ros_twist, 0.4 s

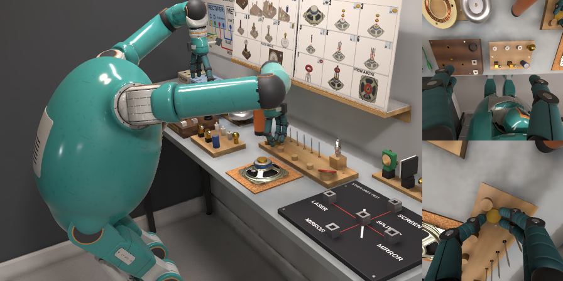R 510 -138 853, 0 0 -100, 86 50 0, 21, tips 0 -19 146, 12 18 147, -12 19 147. L 361 90 1043, -1 0 -100, 0 -100 0, 126, tips 0 75 145, 12 -74 147, -12 -74 147. Base. Camera -201 -1517 1527, 31 87 -39, 92 -37 -10

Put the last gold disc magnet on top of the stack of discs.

right_twist: {linear: {x: 0.000, y: 0.000, z: 0.000}, angular: {x: 0.00, y: 0.00, z: 0.00}}
right_gripper: {position: 0.000}
right_thumb: {thumb_x: 0.000, thumb_y: 0.022, thumb_z: 0.000}
right_index: {index_x: 0.000, index_y: -0.019, index_z: 0.000}
right_middle: {middle_x: 0.000, middle_y: -0.019, middle_z: -0.001}
left_twist: {linear: {x: 0.000, y: 0.000, z: 0.000}, angular: {x: 0.00, y: 0.00, z: 0.00}}
left_gripper: {position: 0.126}
left_thumb: {thumb_x: 0.000, thumb_y: 0.000, thumb_z: 0.000}
left_index: {index_x: 0.000, index_y: 0.000, index_z: 0.000}
left_middle: {middle_x: 0.000, middle_y: 0.000, middle_z: 0.000}
cmd_vel: {linear: {x: 0.000, y: 0.000}, angular: {z: 0.000}}
